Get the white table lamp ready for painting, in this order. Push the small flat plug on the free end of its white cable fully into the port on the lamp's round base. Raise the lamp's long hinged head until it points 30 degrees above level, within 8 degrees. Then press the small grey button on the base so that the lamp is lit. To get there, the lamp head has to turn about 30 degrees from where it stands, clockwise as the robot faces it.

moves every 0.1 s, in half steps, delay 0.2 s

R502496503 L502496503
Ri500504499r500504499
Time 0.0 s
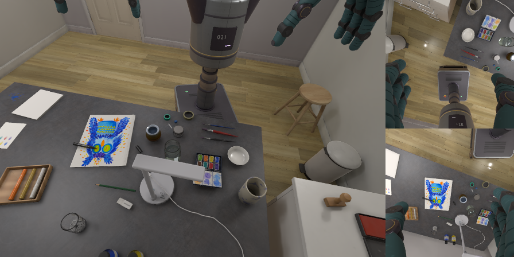C552 R425557421500600501598500518202t500381732i537616735m500616735r463616735e453425520 L595555386500600500402500482202t500620732i537383734m500383734r463383734e607438493

Ri500517493r500517493
Ri500528487r500528487
Ri500537478r500537478
hold
Ri500520485r500520485
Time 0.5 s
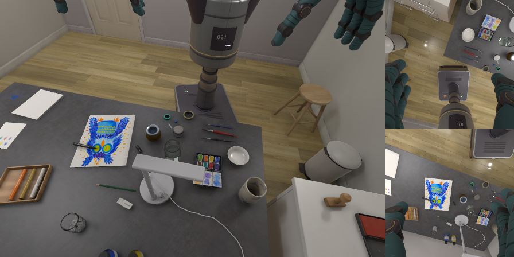C552 R425557421500600501598500518202t500381732i537643723m500616735r463643723e453425520 L595555386500600500402500482202t500620732i537383734m500383734r463383734e607438493

Ri500511491r500511491
hold
hold
Li500497499r500497499
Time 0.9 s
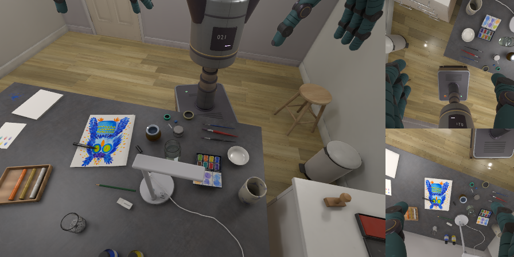C552 R425557421500600501598500518202t500380732i537663707m500616735r463663707e453425520 L595555386500600500402500482202t500620732i537383734m500383734r463383734e607438493

Li500483493r500483493
Li500472487r500472487
Li500462478r500462478
Li500473482r500473482
Li500481485r500481485
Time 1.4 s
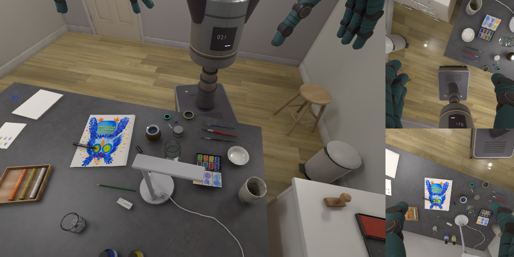C552 R425557421500600501598500518202t500381732i537664707m500616735r463664707e453425520 L595555386500600500402500482202t500620732i537362726m500383734r463362726e607438493

Li500490491r500490491
hold
hold
R502498503 L502500503
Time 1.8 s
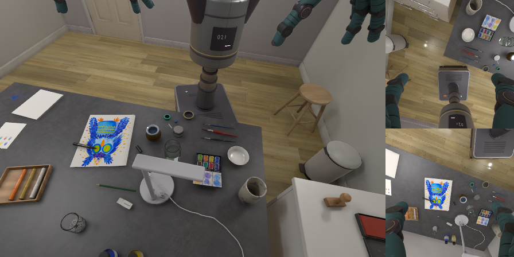C552 R425557421500600501598500518202t500381732i537664707m500616735r463664707e453425520 L595555386500600500402500482202t500620732i537338708m500383734r463338708e607438493

R502506503e498514491 L502508503e499516493
R502518503e499526493 L501520504e498528494
R501530504e499538493 L501532504e498542494
R501538502e499544493 L501538502e498548494
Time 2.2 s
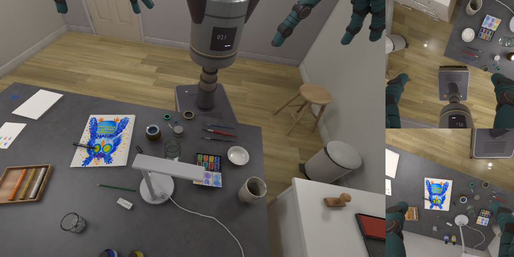C552 R425559421500600501598500518202t500381732i537664707m500616735r463664707e453427520 L595556386500600500402500482202t500619732i537336706m500383734r463336706e607440493

R501548502e499548488 L502546503e498552491
R502552503e497550487 L502554503e498552491
R502548503e498548491 L502550503e498550491
R502540503e499546493 L502542503e499550493
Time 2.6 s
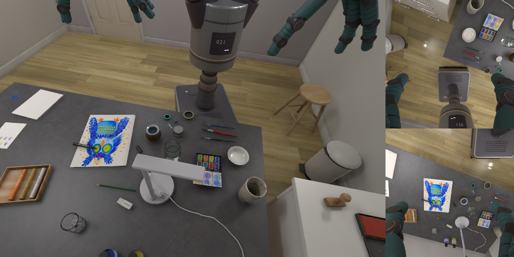C552 R425568421500600501598500518202t500381732i537664707m500616735r463664707e452436519 L595565386500600500402500482202t500619732i537336706m500383734r463336706e607450493

R502538503e499546493 L502536503e498548494
R502536503e499546493 L502536503e498548494
R501540504e499546493 L502538503e498548494
R502538503e499546493 L500538503e498548494
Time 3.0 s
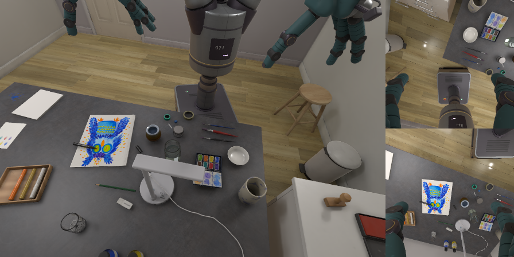C552 R425578421500600501598500518202t500381732i537664707m500616735r463664707e452445519 L595575386500600500402500482202t500619732i537336706m500383734r463336706e607458493

R502540503e499546493 L502540503e499550493
R501536502e499546493 L502538503e499550493
R501538502e499548493 L502540503e498550494
R502540503e499548493 L500542503e498550494
